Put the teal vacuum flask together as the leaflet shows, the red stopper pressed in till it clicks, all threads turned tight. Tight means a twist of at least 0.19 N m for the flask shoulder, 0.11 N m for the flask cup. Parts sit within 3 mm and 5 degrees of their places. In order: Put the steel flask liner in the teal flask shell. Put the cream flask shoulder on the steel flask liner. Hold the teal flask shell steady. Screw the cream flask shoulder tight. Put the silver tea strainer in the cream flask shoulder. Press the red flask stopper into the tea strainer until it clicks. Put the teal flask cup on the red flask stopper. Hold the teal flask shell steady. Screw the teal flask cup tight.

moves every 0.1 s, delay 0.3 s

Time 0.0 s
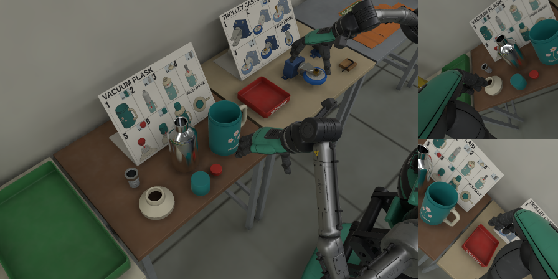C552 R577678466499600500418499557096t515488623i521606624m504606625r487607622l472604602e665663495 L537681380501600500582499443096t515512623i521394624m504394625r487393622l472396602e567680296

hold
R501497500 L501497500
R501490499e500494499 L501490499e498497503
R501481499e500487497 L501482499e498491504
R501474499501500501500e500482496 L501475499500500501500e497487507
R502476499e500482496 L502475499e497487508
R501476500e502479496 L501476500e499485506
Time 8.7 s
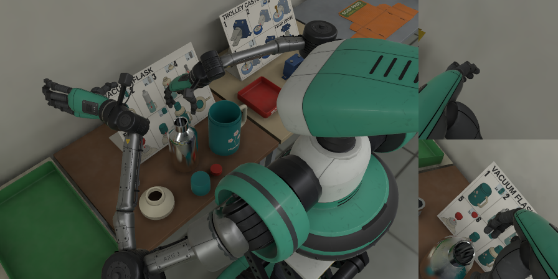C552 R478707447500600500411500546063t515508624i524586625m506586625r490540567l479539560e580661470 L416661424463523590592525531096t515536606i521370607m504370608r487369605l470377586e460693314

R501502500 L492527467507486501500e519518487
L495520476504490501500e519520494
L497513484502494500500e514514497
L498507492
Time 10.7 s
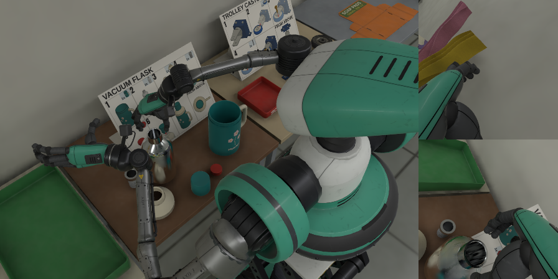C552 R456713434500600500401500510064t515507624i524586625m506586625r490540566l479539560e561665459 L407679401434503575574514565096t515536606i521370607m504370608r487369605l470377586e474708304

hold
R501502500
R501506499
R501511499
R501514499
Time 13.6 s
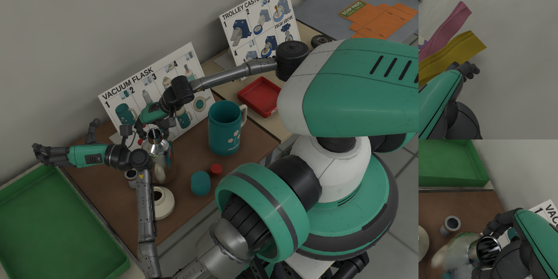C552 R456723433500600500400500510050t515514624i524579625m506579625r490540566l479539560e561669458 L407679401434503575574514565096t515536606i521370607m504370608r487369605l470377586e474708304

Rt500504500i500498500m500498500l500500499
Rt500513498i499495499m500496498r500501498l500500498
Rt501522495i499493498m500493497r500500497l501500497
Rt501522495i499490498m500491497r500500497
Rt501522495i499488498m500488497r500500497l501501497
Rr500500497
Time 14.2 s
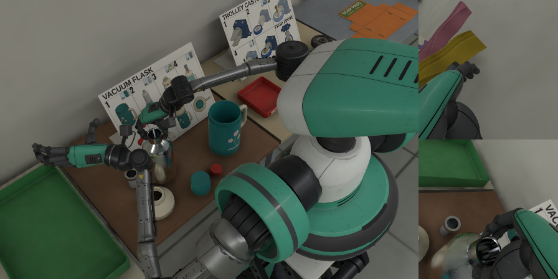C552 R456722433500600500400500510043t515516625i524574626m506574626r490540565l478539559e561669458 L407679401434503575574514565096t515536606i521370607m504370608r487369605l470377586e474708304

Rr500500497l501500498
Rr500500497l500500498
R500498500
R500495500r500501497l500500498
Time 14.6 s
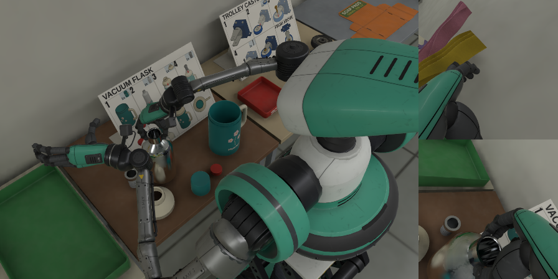C552 R456723433500600500400500510041t515518624i524573625m506574625r490540561l479540555e561669458 L407679401434503575574514565096t515536606i521370607m504370608r487369605l470377586e474708304

R500488500
R500478499l500501498
R501468500
R504458502t502522496r499501499
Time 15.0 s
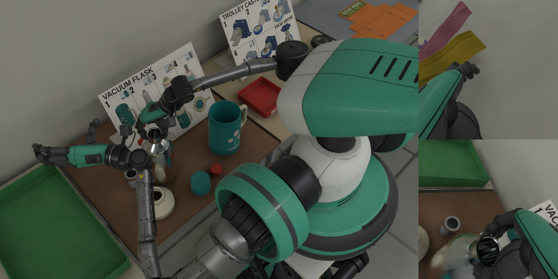C552 R456722433500600500400500510041t515518624i524573626m507574625r491541558l479540553e561669458 L407679401434503575574514565096t515536606i521370607m504370608r487369605l470377586e474708304

R510452505500501500500
R516450509500502500500t502522495r499501499l500501499
R523452514500503500500
R530455518500504499500
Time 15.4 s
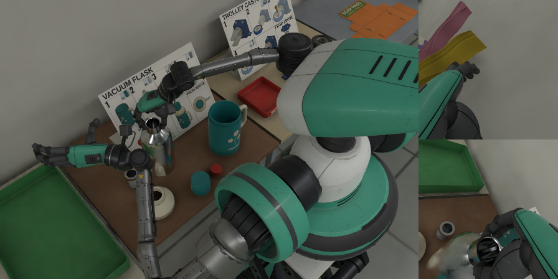C552 R457707434500600500400500510041t515518624i524573626m507574625r490542557l478541552e562664460 L407679401434503575574514565096t515536606i521370607m504370608r487369605l470377586e474708304

R535458520500504499500
R538460521500504499500
R540463523500505499500
R542468524499505500500
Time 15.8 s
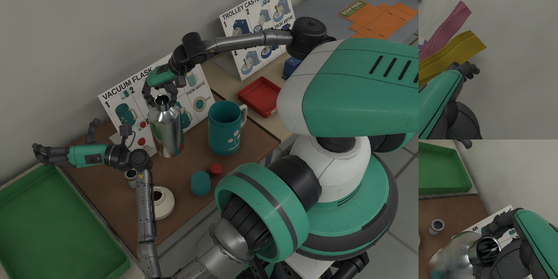C552 R468688440500600500401500515041t515518624i524573626m507574625r490542556l478542551e570655465 L407679401434503575574514565096t515536606i521370607m504370608r487369605l470377586e474708303

R544475526499505500500
R546482528500506499500
R547490528500506499500
R546497527500505499500
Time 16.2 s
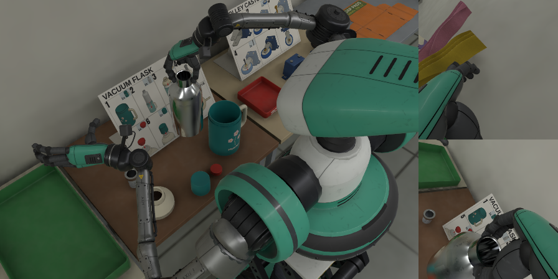C552 R485674450499600500402499522041t515518624i524573626m507574625r490542556l478542551e585649471 L407679401434503575574514565096t515536606i521370607m504370608r487369605l470377586e474708303

R542501524500505499500
R534503519499504499500
R524502514499503499500
R515502508500502499500
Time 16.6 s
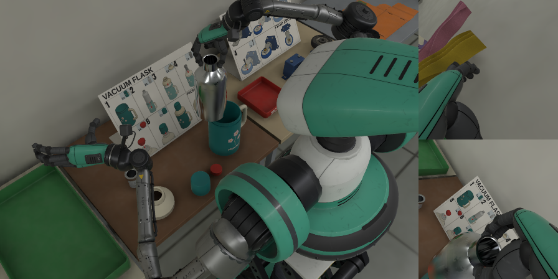C552 R504671462499600501404499529041t515518624i524573626m507574625r490542556l478542551e604650474 L407679401434503575574514565096t515536606i521370607m504370608r487369605l470377586e474708303

R508501504
hold
R500499500500500500500
hold
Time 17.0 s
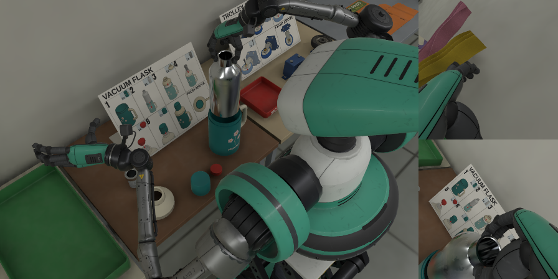C552 R513672467500600500406500533041t515518624i524573626m507574625r490542556l478542551e615652474 L407679401434503575574514565096t515536606i521370607m504370608r487369605l470377586e474708303

hold
hold
R500499499
R500500499
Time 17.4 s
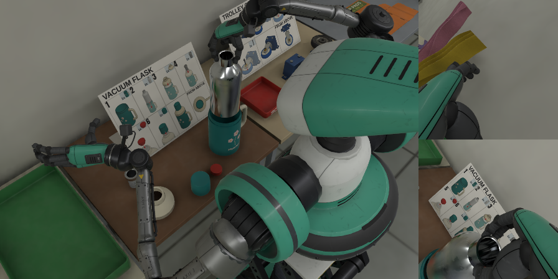C552 R513672467500600500406500533041t515518624i524573626m507574625r490542556l478542551e616652474 L407679401434503575574514565096t515536606i521370607m504370608r487369605l470377586e474708304

R500502499t503522495r500501500
R501503499
R501505499
R501509499
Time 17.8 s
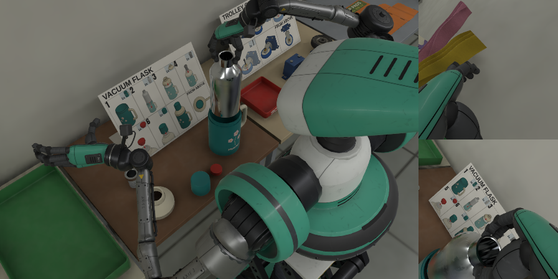C552 R513673467500600500406500533041t515518624i524573626m507574625r490542556l478542551e616652474 L407679401434503575574514565096t515536606i521370607m504370608r487369605l470377586e474708304

R500515499
R500522500
R500530500
R500536500
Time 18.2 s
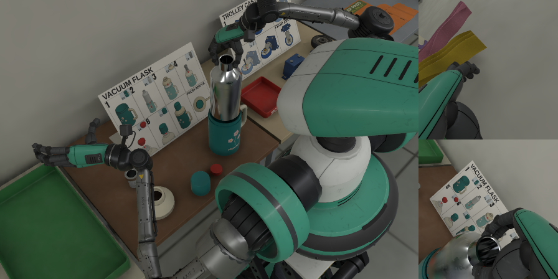C552 R514677467500600500406500533041t516518624i524573626m507574625r490543556l478542551e617653474 L407679401434503575574514565096t515536606i521370607m504370608r487369605l470377586e474708304

R501540499
R501541499
R501542499
R500542500
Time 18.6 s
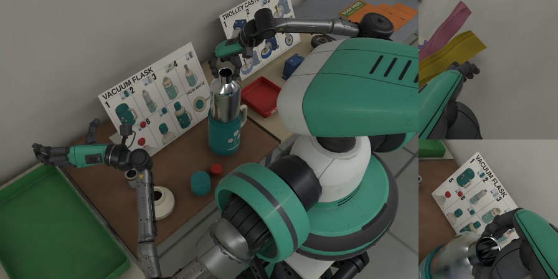C552 R513691467500600500406500533041t517518624i524573626m507574625r490543556l478542551e619658474 L407679401434503575574514565096t515536606i521370607m504370608r487369605l470377586e474708304

R500540500
R500536499
R501527499t500522495
R501518500
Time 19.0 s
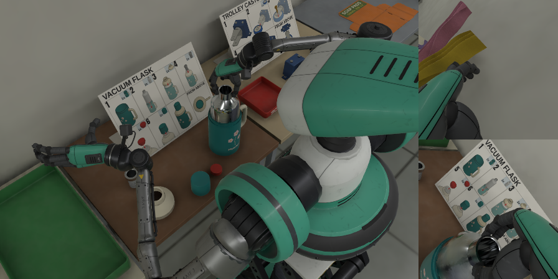C552 R513709467500600500406500533041t517518625i524573626m507574625r490543556l478542551e621664473 L407679401434503575574514565096t515536606i521370607m504370608r487369605l470377586e474708304

R501510500
R500505499
R500501500
R500501500t501517497i499492498m499492498
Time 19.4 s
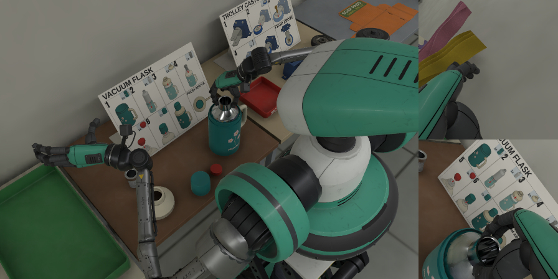C552 R513720467500600500406500533041t516518624i524573626m507574625r490543556l478542551e621669473 L407679401434503575574514565096t515536606i521370607m504370608r487369605l470377586e474708304

Rt500506499i500497499m500497499
Rt500499500i500501500m500501500
Rt500499500i500502500
Rt500499500i500502500m500502500
Rt500498500i500503500m500502500
Rt500496500i500505500m500505500r500499501l500499501
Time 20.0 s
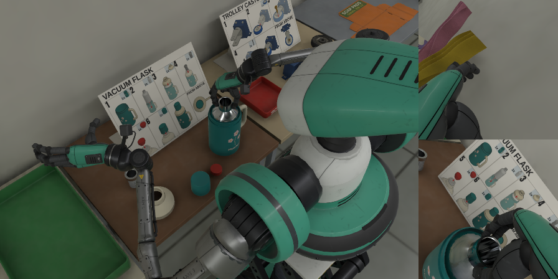C552 R513721467500600500406500533044t515516624i524575625m506575625r490543556l478542551e621669473 L407679401434503575574514565096t515536606i521370607m504370608r487369605l470377586e474708304

R500500500t500497500m500504500r500498504
Rt500499500r500499504l501498505
Rt500501500r500499507l501499504
R500499500t500499500i500503500m500503500l501498504
R500496500t500494500i500506500m500506500r500499505l501498503e501494501
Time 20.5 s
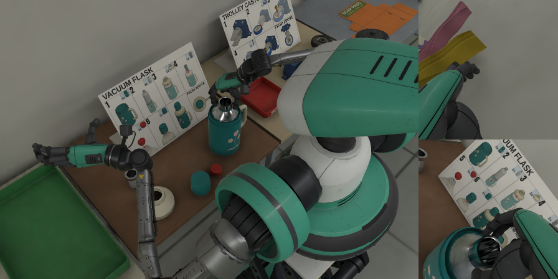C552 R513721467500600500406500533052t515512624i524580625m506580625r490541558l478541552e621670473 L407679401434503575574514565096t515536606i521370607m504370608r487369605l470377586e474708304

R500490500t500494500r500500502l501499503e500493501
R500480500r500500502
R500471499
R500462500l500501501
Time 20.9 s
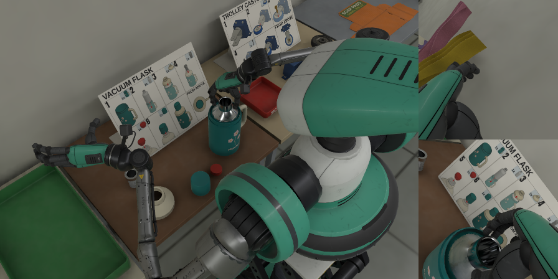C552 R513720467500600500406499533059t515510625i524584625m506584625r490540565l479538557e621669473 L407679401434503575574514565096t515536606i521370607m504370608r487369605l470377586e474708304

R500459500
R500466500
R500478500
R500489500
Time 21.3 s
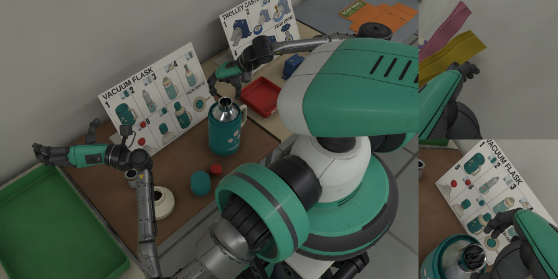C552 R513710467500600500406500534064t515507625i524586625m506586625r490541566l479538559e621665473 L407679401434503575574514565096t515536606i521370607m504370608r487369605l470377586e474708304

hold
hold
hold
hold
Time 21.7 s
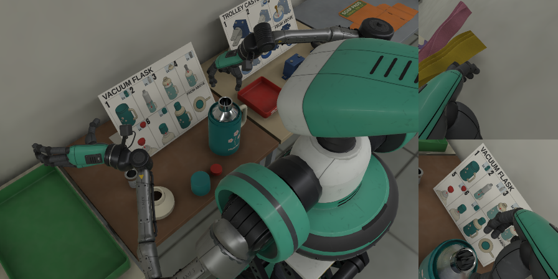C552 R513699467500600500406500533064t515507624i524586625m506586625r490541566l479539559e620662473 L407679401434503575574514565096t515536606i521370607m504370608r487369605l470377586e474708304

hold
R500501500
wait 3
R498501497t500495500i500506500m500506500
R494502493500499500500t500494500
R487506486500497500500
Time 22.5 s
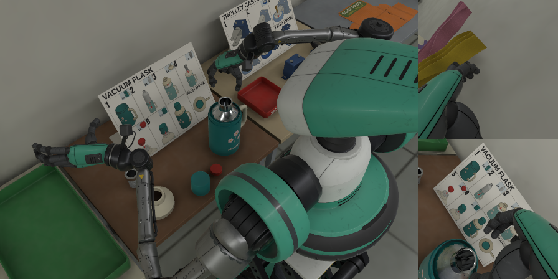C552 R513699467500600500406500533064t515507624i524586625m506586625r490541566l479539559e620662473 L407679401434503575574514565096t515536606i521370607m504370608r487369605l470377586e474708304

R480509479500495500500m500502500
R473513471500493500500
R468516465500492500500
R465520462500491500500e458508499
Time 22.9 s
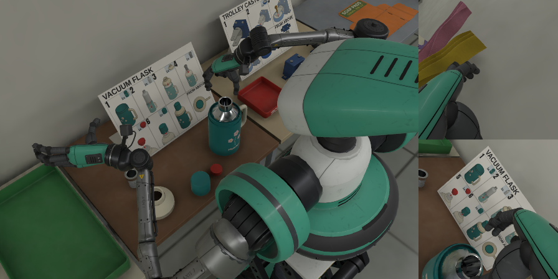C552 R510701463500600500405500531075t515502625i524591625m506592625r490541566l479539559e617662474 L407679401434503575574514565096t515536606i521370607m504370608r487369605l470377586e474708304

R465524461500491500500e459508497
R466528462500491501500
R466531463500491501500
R467532464500492501500
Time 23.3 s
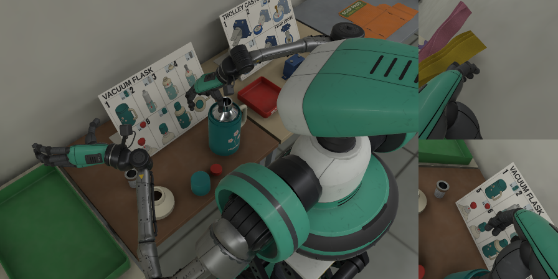C552 R496709448501600500402501519076t515501624i524592625m506592625r490541566l479539559e602665474 L407679401434503575574514565096t515536606i521370607m504370608r487369605l470377586e474708304

R468533465500492501500
R468535465500492501500
R467535465501492501500
R467535465500492501500
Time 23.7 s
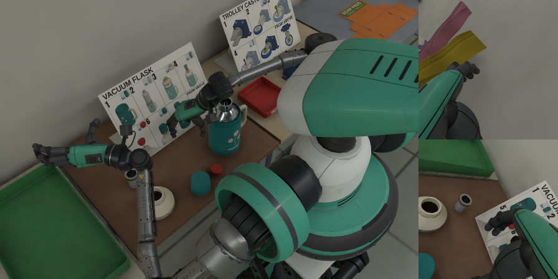C552 R482722432501600500400501506076t515501624i524592625m506592625r490541566l479539559e584671470 L407679401434503575574514565096t515536606i521370607m504370608r487369605l470377586e474708304

R468534465500492501500
R470534467500492501500
R472533469500493501500
R476529475500494501500
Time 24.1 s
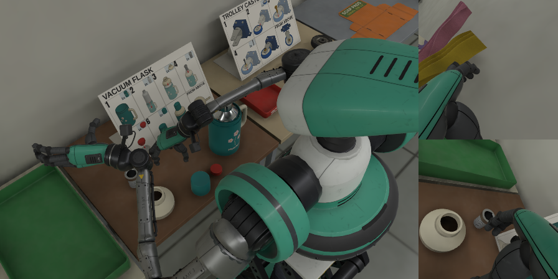C552 R468737417501600500400501494076t515501624i524592625m506592625r490541566l479539559e568678461 L407679401434503575574514565096t515536606i521370607m504370608r487369605l470377586e474708304

R481524481500496502500
R489518489500497501500
R494511494
R498505498
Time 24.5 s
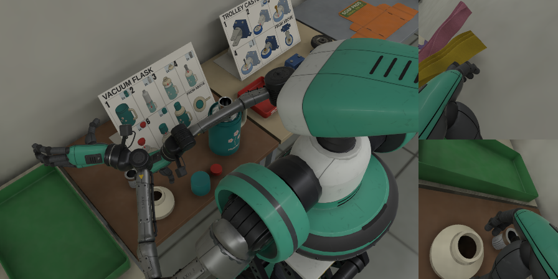C552 R456750404501600500401501484076t515501624i524592625m506592625r490541566l479539559e555684448 L407679401434503575574514565096t515536606i521370607m504370608r487369605l470377586e474708304

hold
R500500501500500501500
hold
hold
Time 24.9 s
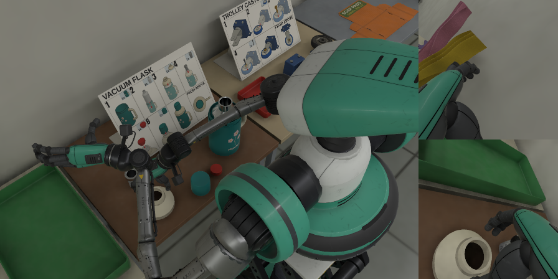C552 R454755401501600500402501482076t515501624i524592625m506592625r490541566l479539559e552687442 L407679401434503575574514565096t515536606i521370607m504370608r487369605l470377586e474708304

R500503500
R500507500
R500512499
R500515499t500502500i499497500m500497500
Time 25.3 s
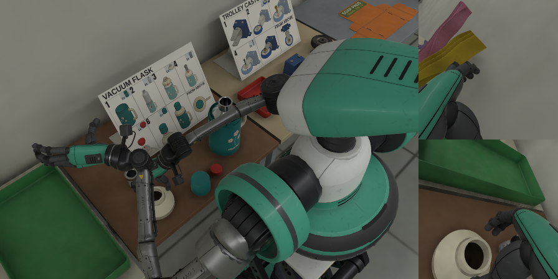C552 R454755402500600500402500482076t515501624i524592625m506592625r490541566l479539559e552687443 L407679401434503575574514565096t515536606i521370607m504370608r487369605l470377586e474708304

R500513499t500505500i499496500m500495500e501510493
R500508500e502510495
R500504500m500499500e502506497
R500501500t500512500i500493500m500494499r500500498l500500499
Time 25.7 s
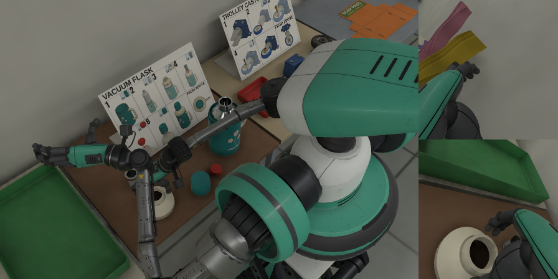C552 R454760401500600500402500482074t515502624i524590625m506591625r490541566l479539559e552689441 L407679401434503575574514565096t515536606i521370607m504370608r487369605l470377586e474708304

Rt500503500i500498500m500498500r500499500l500500501
Rt500501500i500498500m500498500
Rt500496500i500495500m500495500r500500501l500500501
Ri500495500m500495500
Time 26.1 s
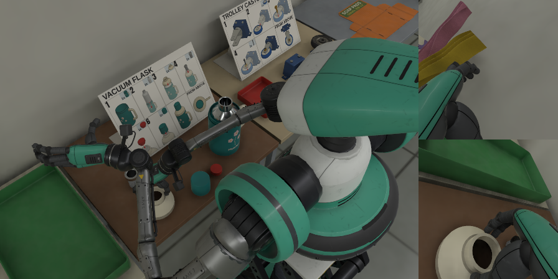C552 R454762401500600500402500482060t515510625i523585625m506585625r490541565l479539559e553692439 L407679401434503575574514565096t515536606i521370607m504370608r487369605l470377586e475708303

Rm500495500
Ri500495500m500495500
Ri500495500m500495500
Ri500495500m500495500
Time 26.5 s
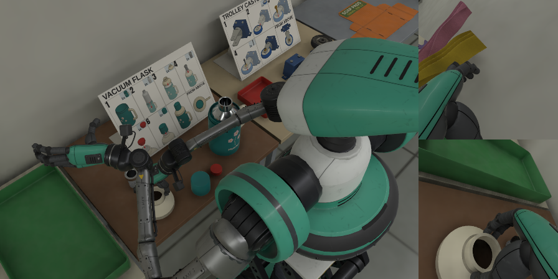C552 R454762401500600500402500482058t515508625i523581625m506581625r490540566l478539560e553692439 L407679401434503575574514565096t515536606i521370607m504370608r487369605l470377586e475708303

Rt500506500i500499500m500499500
Rt501519499i500495499m500495499r500500498l501500498
Rt502530496i499490498m500490497r500500497l501500497
Rt502531495i499487497m499487496
Rt502531494i499483497m499484495r500500497l501500497
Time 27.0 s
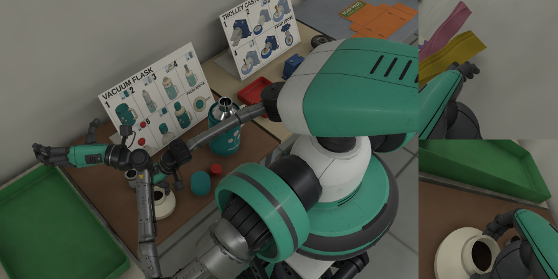C552 R454762401500600500402500482056t515506625i523577626m506577625r490540566l478539560e553692439 L407679401434503575574514565096t515536606i521370607m504370608r487369605l470377586e475708303

Rr500500497
Rl501500498
Ri498484497r500500497l500500498
hold
